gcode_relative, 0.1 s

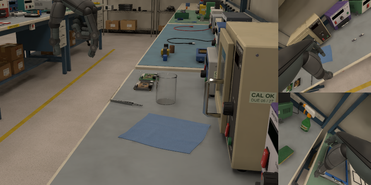R 688 -494 1093, 0 0 -100, 100 0 0, 114, tips 18 -13 147, 25 124 148, 5 125 149, -15 125 145, -33 123 122. L 428 582 1097, 0 0 -100, -100 3 0, 48, tips 18 -6 148, 18 -92 149, 7 -52 88, -12 -48 79, -25 -47 71. Camera 704 -190 1253, -15 94 -31, 99 16 1

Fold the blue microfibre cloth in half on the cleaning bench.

T2 G91 G1 X6.6 Y3.4 Z-10.8 A0.1 B0.1 C-0.8 S36.0
T2 M100 (thumb) 0.0 -3.1 0.0
T2 M100 (index) 0.0 -1.6 0.1
